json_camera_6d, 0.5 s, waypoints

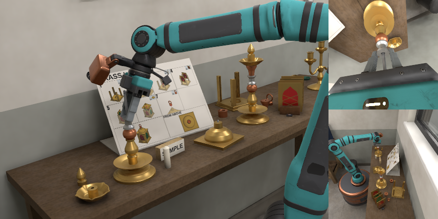R -109 18 1103, -29 95 8, 45 21 -87, 34. Camera 516, -9 -95 -29
{"arm": {"position": [-0.109, 0.018, 1.103], "rotation": [0.842, 0.217, 0.493, 0.452, 0.214, -0.866], "gripper": 0.034}}

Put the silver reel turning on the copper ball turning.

{"arm": {"position": [-0.109, 0.018, 1.103], "rotation": [0.843, 0.216, 0.493, 0.451, 0.214, -0.866], "gripper": 0.054}}
